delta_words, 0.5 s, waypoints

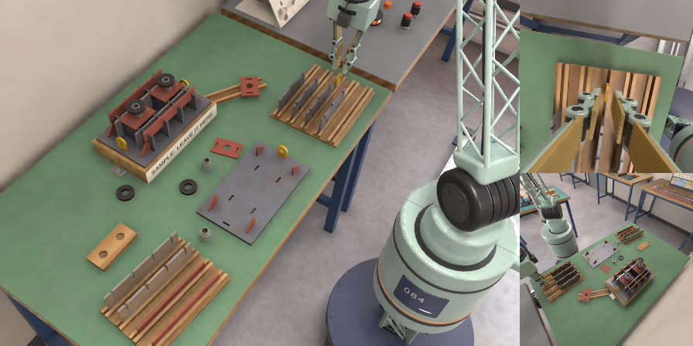R 277 1081 1230, 0 100 -1, 85 0 -53, 19. Base. Camera 2001, 3 80 60, 100 -3 0

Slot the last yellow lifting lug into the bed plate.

R right 1 down 51 tipaway 0 B500500500
